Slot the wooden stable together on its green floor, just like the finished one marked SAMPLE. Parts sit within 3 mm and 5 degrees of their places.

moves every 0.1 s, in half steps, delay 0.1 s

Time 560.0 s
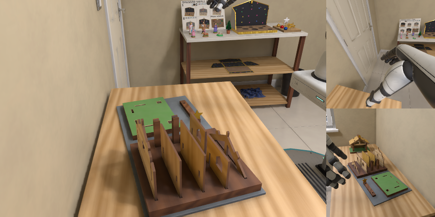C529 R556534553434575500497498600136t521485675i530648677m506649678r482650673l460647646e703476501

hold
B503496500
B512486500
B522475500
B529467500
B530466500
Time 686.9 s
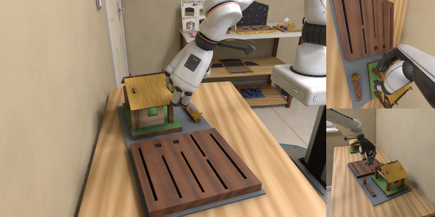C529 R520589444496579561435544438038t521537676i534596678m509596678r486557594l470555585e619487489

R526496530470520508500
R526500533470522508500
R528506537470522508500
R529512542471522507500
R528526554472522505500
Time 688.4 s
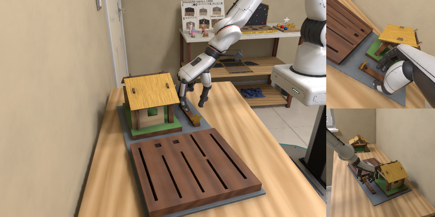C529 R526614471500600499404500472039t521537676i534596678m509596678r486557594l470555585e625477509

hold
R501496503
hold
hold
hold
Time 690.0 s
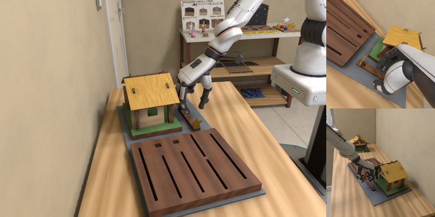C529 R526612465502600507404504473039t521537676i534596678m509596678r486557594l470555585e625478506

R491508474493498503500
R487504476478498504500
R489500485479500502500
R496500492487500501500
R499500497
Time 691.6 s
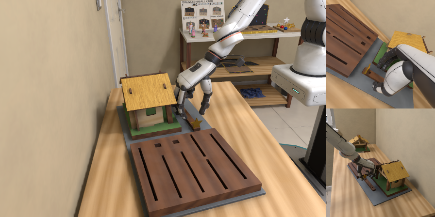C529 R524614457499600499404499471057t521528676i534605678m509608678r486557594l470555585e623480504

R513498506t500483500i500516500m499526497
R513500506m500519498
R513502506m500511499
R513502506m500503501
R512502508m500497501
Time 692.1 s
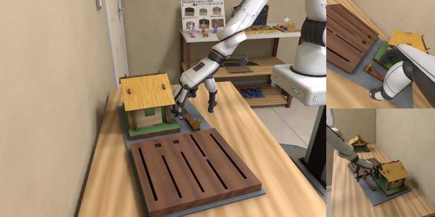C529 R527614459499600499404499471107t521506676i534627678m508641675r486557594l470555585e625479505

R509502511m501489502
R507504515m501487502
R506504516
R506502516m500495500
R504502515m500498500
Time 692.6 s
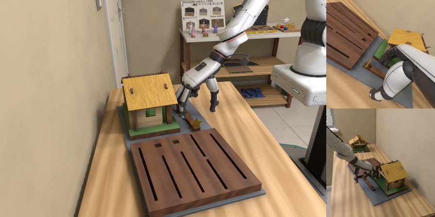C529 R529615462499600499404499471101t521505676i534627678m509629678r486557594l470555585e626478506

R503504514
R501504513
hold
R501498506
R501498503502500501500
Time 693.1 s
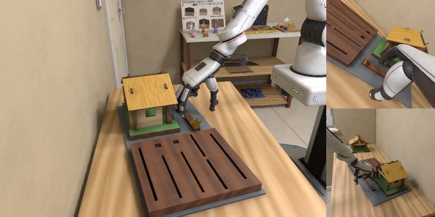C529 R529616464500600499404499471100t521505676i534627678m509627678r486557594l470555585e626478507

hold
hold
hold
R502502501
R502504501
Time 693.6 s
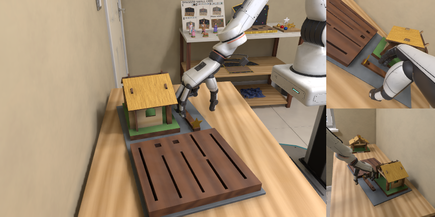C529 R529616465499600500404499471100t521505676i534627678m509627678r486557594l470555585e626478507

R502508501
R502510501
R502510501499500502500
R502510501
R501512503
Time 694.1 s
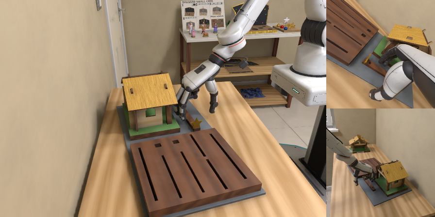C529 R529618464500600500404500471100t521505676i534627678m509627678r486557594l470555585e624479506

R501512503
R501508503
R502504501
hold
hold
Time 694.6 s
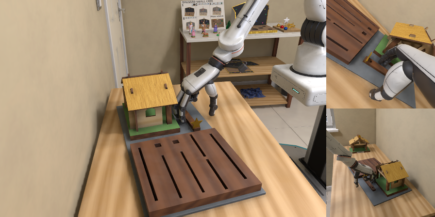C529 R528622464499600500404499471100t521505676i534627678m509627678r486557594l470555585e622480505

hold
Rt501507500i500494500m500494500
Rt501513500i500488500m500489500
Rt500513500i500488500m500488500
Rt500512500i500488500m500488500
Rt500510500i500488500m500488500
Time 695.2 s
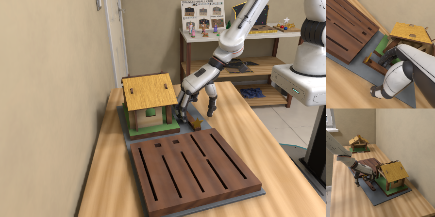C529 R528621464499600500404499471079t522517676i534616678m509617678r486557594l470555585e622480505

Rt500509500i500489500m500488500
Rt500508500i500495500m500495500
Rt500502500i500497500m500496500
Rt500502500
Rt500499500
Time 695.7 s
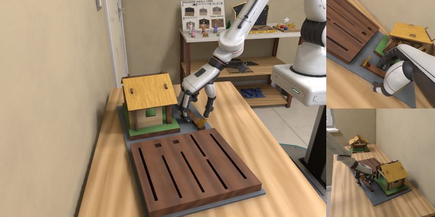C529 R528621464499600500404499471053t522529676i534603678m509604678r486557594l470555585e622480505

Rt500506499i500496499m500496499r500500497l501501498
Rt500500501i500499500m500499500r501500500l501500500
Rt500505500i500498500m500498500r500500499l500500499
Rt500499501i500502501m500502501r500500501l500500501
Rm500502500
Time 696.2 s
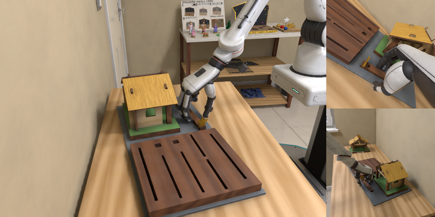C529 R528621464499600500404499471046t522533677i534600678m509600678r486557593l470555584e622480505

Ri500502500r500500501
Rt500499500
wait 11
R498498499500500500500
R495498497501500498500
R495498489
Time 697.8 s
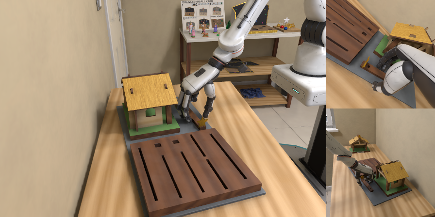C529 R528621464499600500404499471050t521531677i534602678m509602678r486557594l470556584e621480505

R497498483500498500500t500504500i500498500m500497500
R499498480t500506500i500495500m500495500
R502498480500498500500t500506500m500495500
R505498486500496500500t500505500i500495500m500495500
R504498491t500505500i500495500m500495500
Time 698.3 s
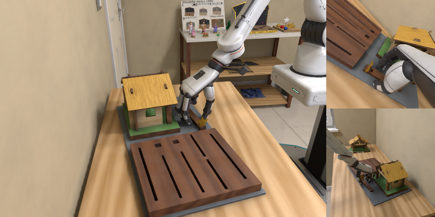C529 R528622459500600501405500469038t521537677i534597678m509597678r486557594l470556584e620481503

Rt500505500i500495500m500495500
Rt501505500i500495500m500495500
Rt501506500i500495500m500495500
Rt501506499i500495500m500495500
Rt501507499i500495500m500495500
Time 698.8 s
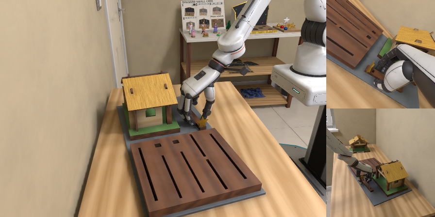C529 R528622458500600500405500469027t521541677i534589678m509589678r486557594l470556584e620481502

Rt501507499i500495500m500495500
Rt501503500i500495500m500499500
Rt500501500i500498500
Rt501508498i499498499m500497499r500500499l500500499
R500498500t501514496i499496498m500494497r500500496l501500496
R500494500t502518495i499493498m499492497
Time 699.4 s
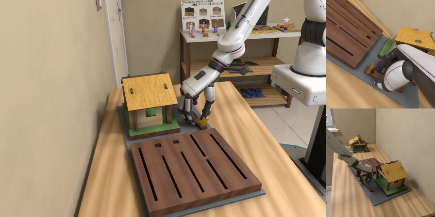C529 R528622458500600500405500469021t521543677i533585678m509586678r486557593l469556584e620481502

R500490500i499493498r500500496l501501496
R499484502r500500496l501501496
R499482502i499492497r500500496
R502482501r500501496l500501497
R502482501r500501496l500501497
